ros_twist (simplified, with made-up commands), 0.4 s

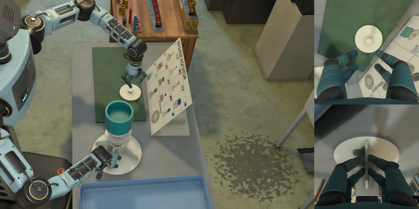R 461 -63 57, 10 46 -88, -98 21 0, 1, tips 19 -9 130, 19 8 131, -19 8 131, -19 -9 131. L 492 342 134, -1 0 -100, 73 68 -1, 40, tips 18 28 131, 19 -28 131, -19 -28 131, -19 28 131. Base. Camera 589 -855 1516, 2 62 -79, 99 12 12

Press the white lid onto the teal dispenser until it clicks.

right_twist: {linear: {x: 0.000, y: 0.000, z: 0.000}, angular: {x: 0.00, y: 0.00, z: 0.00}}
right_gripper: {position: 0.000}
right_thumb: {thumb_x: 0.000, thumb_y: 0.000, thumb_z: 0.000}
right_index: {index_x: 0.000, index_y: 0.000, index_z: 0.000}
right_middle: {middle_x: 0.000, middle_y: 0.000, middle_z: 0.000}
right_ring: {ring_x: 0.000, ring_y: 0.000, ring_z: 0.000}
left_twist: {linear: {x: -0.001, y: 0.010, z: -0.101}, angular: {x: 0.00, y: 0.00, z: 0.00}}
left_gripper: {position: 0.040}
left_thumb: {thumb_x: 0.000, thumb_y: 0.000, thumb_z: 0.000}
left_index: {index_x: 0.000, index_y: 0.000, index_z: 0.000}
left_middle: {middle_x: 0.000, middle_y: 0.000, middle_z: 0.000}
left_ring: {ring_x: 0.000, ring_y: 0.000, ring_z: 0.000}
cmd_vel: {linear: {x: 0.000, y: 0.000}, angular: {z: 0.000}}
